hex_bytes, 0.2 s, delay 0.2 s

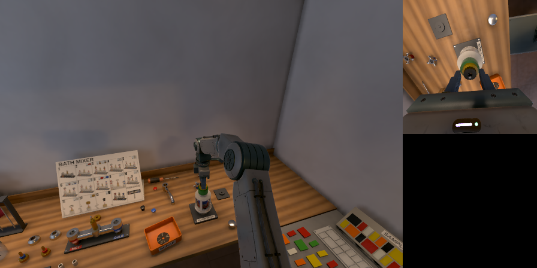R 8 630 691, 0 100 0, 12 0 -99, 43. Base. Camera 838, 0 45 89, 100 0 0

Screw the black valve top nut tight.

7F88038017FD7F52BA9BA800800800
